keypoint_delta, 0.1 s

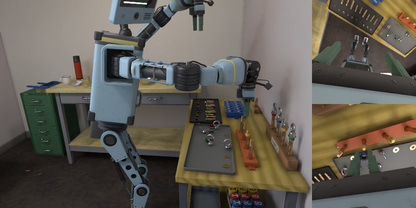R 394 399 1001, 1 100 0, -25 0 -97, 18. L 238 22 1393, 1 100 0, 10 0 -99, 110. Base. Camera 558, -2 31 95, 100 6 0

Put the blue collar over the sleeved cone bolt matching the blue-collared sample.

R500511500498500496501500505 L500500500 B500500500
